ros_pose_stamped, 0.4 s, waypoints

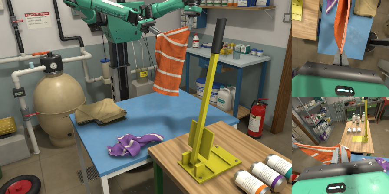R 743 -80 1374, 85 31 -42, 31 -95 -5, 7. L 750 130 1381, 1 -27 -96, -100 0 -1, 3. Base. Camera 1904 -784 1586, -81 42 -41, 48 88 -5
right_pose: {position: {x: 0.7435, y: -0.0798, z: 1.3744}, orientation: {x: -0.834, y: -0.120, z: -0.527, w: 0.107}}
right_gripper: {position: 0.0068}
left_pose: {position: {x: 0.7503, y: 0.1297, z: 1.3811}, orientation: {x: 0.701, y: -0.701, z: 0.097, w: 0.093}}
left_gripper: {position: 0.0029}
base: {forward: 0.0000, left: 0.0000, turn_left: 0.000}

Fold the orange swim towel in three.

right_pose: {position: {x: 0.7438, y: -0.0817, z: 1.3737}, orientation: {x: -0.793, y: -0.198, z: -0.548, w: 0.176}}
right_gripper: {position: 0.0045}
left_pose: {position: {x: 0.7504, y: 0.1310, z: 1.3814}, orientation: {x: 0.700, y: -0.701, z: 0.097, w: 0.093}}
left_gripper: {position: 0.0000}
base: {forward: 0.0001, left: -0.0001, turn_left: 0.000}
